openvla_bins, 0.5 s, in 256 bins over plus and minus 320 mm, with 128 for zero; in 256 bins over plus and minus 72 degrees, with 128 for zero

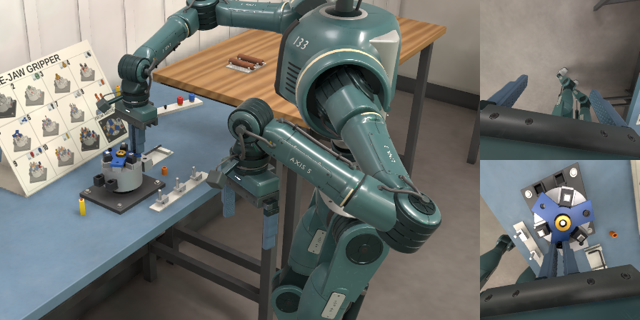R -257 -33 1749, -3 87 49, -72 -36 59, 11. L 15 117 1250, -1 87 49, -58 -40 71, 110. Base. Camera 945, 3 -87 -48

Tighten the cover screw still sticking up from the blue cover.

124 129 126 128 128 128 23 128 128 128 128 128 128 255 128 128 128
